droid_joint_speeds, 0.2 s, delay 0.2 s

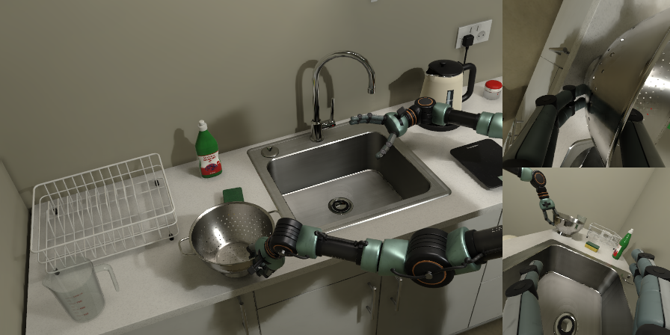R joints 17 28 68 113 -63 -26, 634 -269 1051, 60 79 -7, 74 -53 42, 126, tips 0 -75 146, 12 74 147, -12 74 147. L joints 49 8 41 20 -61 152, 768 279 966, 52 -17 -84, 80 -26 54, 0, tips 0 11 146, 12 -6 147, -12 -6 147. Torso joints 825. Camera 276 1029 2021, 41 -66 -62, -88 -45 -10

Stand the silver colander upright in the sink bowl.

[-0.01, 0.00, 0.01, 0.01, 0.00, 0.00, 0.00, 0.000, 0.000, 0.000, 0.000, 0.000, 0.000, 0.000, 0.000, 0.000, -0.14, 0.04, 0.42, 0.07, -0.16, 0.07, 1.00, 0.000, -0.008, -0.005, 0.000, 0.008, -0.002, 0.000, 0.008, -0.004, 0.000]
